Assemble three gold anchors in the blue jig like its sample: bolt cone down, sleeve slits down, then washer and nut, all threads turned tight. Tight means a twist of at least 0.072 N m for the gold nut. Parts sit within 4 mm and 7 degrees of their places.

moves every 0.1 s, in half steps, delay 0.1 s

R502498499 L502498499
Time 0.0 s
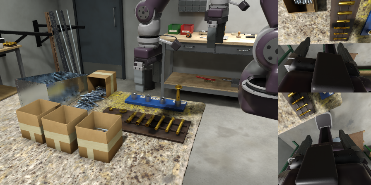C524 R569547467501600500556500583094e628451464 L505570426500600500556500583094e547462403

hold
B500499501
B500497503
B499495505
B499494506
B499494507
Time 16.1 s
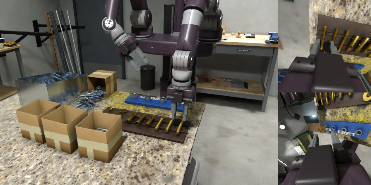C524 R501576495562574476431567527044e480473544 L534612444500600500407500537032e556503486

hold
hold
hold
R501498504
R502498506 L501496504
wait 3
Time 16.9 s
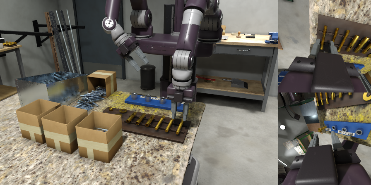C524 R501576496562574475431567528044e480473544 L534611444500600500407500537032e556503486

L506504504
L509512507
L509522507
L506532504
L503538503
L501536502
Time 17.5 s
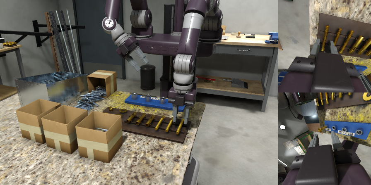C524 R501576496562574475431567528044e480473544 L536616444500600500407500537032e556506485

L499526503
L499514503498498501468
L501506504
hold
hold
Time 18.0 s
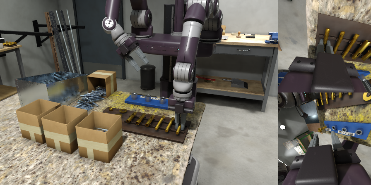C524 R501576496562574475431567528044e480473544 L535623444500600500407500536010e555511484

R503498501 L501498502
L501488502
R501498502 L501474502
L500452504500502500500
L497430510501508504500
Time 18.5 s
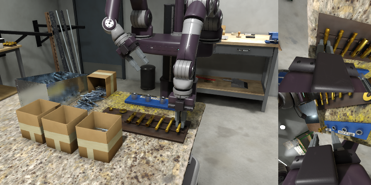C524 R502576495562575475431567528044e481473544 L536619445500600500407500536010e556509485

L489416522504520509500
L481410538505536517500
L469414557507552528500
L462424571505564535500
L459442576501570540500
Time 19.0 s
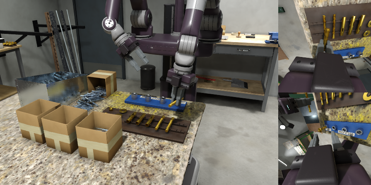C524 R502576496562574475431567528044e480473544 L530597454484599505425485564010e559490492

L457464577498570544500
L457480575492568546500
L457490577487566548500
L459492576483562550500
L459492576478560552500
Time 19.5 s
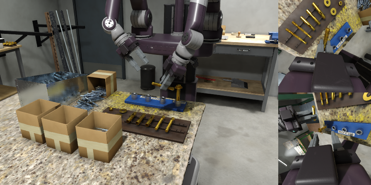C524 R501576495562574475431567528044e480473544 L519591475453586518488473596010e563483499

L464492572474554549500
L469492564475546544500
L476494548481534533500
L486496529489520522500
L494496513494510511500
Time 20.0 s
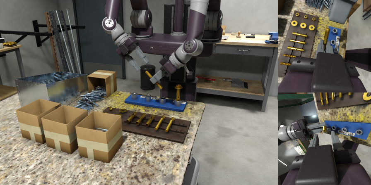C524 R502576496562574475431567528044e480473544 L510589491432569527535498594010e564487502

L500498504
hold
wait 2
R503502501
R506508500
R514518499
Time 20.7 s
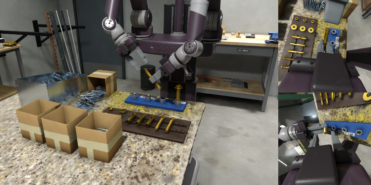C524 R502576495562574475431567528044e480473544 L510589492431567527537500593010e564488502

R520524496
R521526494
R521524494
R516518496
R510510498500500500460
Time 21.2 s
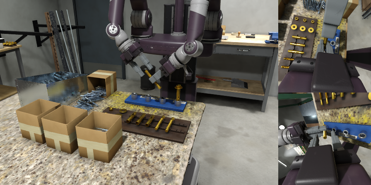C524 R506583494562575476431567528044e482477539 L510589492431567527537500593010e564488502

R504502500498500501460
R501498502498500501464
R501498502
L501498502500500500522
hold
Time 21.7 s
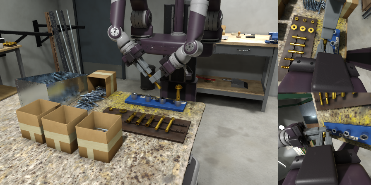C524 R508584493562575475431567527010e482478538 L510589492431567527537500593010e564487502

hold
hold
L503496503
L513488499
R501498504e499500496 L523478493500498500500e522488511
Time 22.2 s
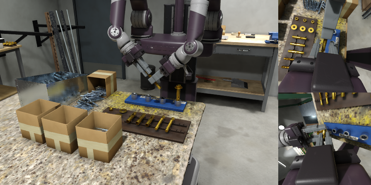C524 R508584493562575475430566527010e482478538 L510589492431567527537500593032e564487502

R509498505502500506500e511490500 L536466482501494497500
R517500510507500517500e528482506 L544462474503488492500
R531500518513500532500e555472515 L533474463509472484500
R544500524520500544500 L518490454512458476500
R544498525521500548500 L511498452510454472500
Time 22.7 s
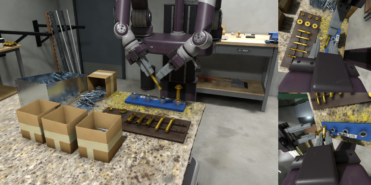C524 R511585495551583480422555531010e489474540 L518581485433571521525495597032e570480505

R542498524518500546500 L509502451510452472500
R539500523518500545500 L508508450513448469500
R536508520517500543500 L508516445514442464500
R527520515511502534500 L511532440513438463500
R516534509506502521500 L512556439513436463500
